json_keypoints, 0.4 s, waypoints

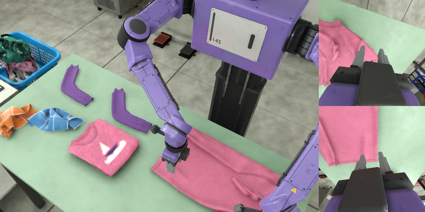R 514 12 914, 0 0 -100, 100 9 0, 40. L 567 362 913, -2 7 -100, 100 9 -1, 41. Base. Camera 966 266 1835, -53 -37 -76, -57 82 0
{"right": {"points": [513.2, 12.1, 1034.2, 484.2, 9.7, 914.0, 543.4, 15.1, 914.3]}, "left": {"points": [568.6, 353.6, 1032.3, 597.0, 365.1, 912.4, 536.5, 359.6, 912.9]}, "base": [0.0, 0.0, 0.000]}

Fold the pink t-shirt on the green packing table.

{"right": {"points": [509.6, -47.7, 996.1, 481.7, -48.1, 876.1, 538.2, -46.9, 876.2]}, "left": {"points": [601.8, 295.2, 995.3, 632.1, 295.6, 875.3, 571.4, 294.8, 875.3]}}
